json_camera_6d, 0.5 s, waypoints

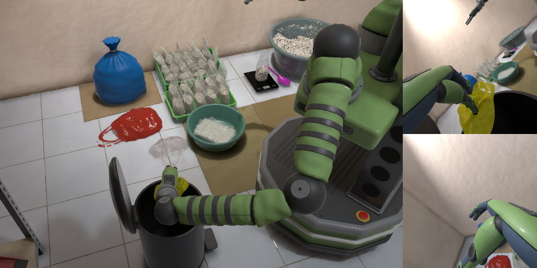R 153 -566 1515, -91 38 -13, -38 -71 60, 118, tips 15 -28 141, 23 110 144, 6 110 144. L -114 172 1297, -18 27 95, -4 96 -28, 0, tips 15 -28 147, 24 -42 145, 6 -41 144. Camera 1463, 0 -70 -72
{"right": {"position": [0.153, -0.566, 1.515], "rotation": [-0.139, -0.593, -0.793, -0.379, -0.708, 0.596], "gripper": 0.118, "thumb": [0.015, -0.028, 0.141], "index": [0.023, 0.110, 0.144], "middle": [0.006, 0.110, 0.144]}, "left": {"position": [-0.114, 0.172, 1.297], "rotation": [0.983, 0.084, 0.163, -0.036, 0.960, -0.277], "gripper": 0.000, "thumb": [0.015, -0.028, 0.147], "index": [0.024, -0.042, 0.145], "middle": [0.006, -0.041, 0.144]}}

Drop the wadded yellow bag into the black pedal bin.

{"right": {"position": [0.152, -0.566, 1.515], "rotation": [-0.139, -0.594, -0.792, -0.379, -0.707, 0.597], "gripper": 0.118, "thumb": [0.015, -0.028, 0.141], "index": [0.023, 0.110, 0.144], "middle": [0.006, 0.110, 0.144]}, "left": {"position": [-0.110, 0.247, 1.305], "rotation": [0.984, 0.082, 0.161, -0.034, 0.959, -0.282], "gripper": 0.000, "thumb": [0.016, -0.042, 0.146], "index": [0.020, -0.032, 0.140], "middle": [0.006, -0.037, 0.141]}}
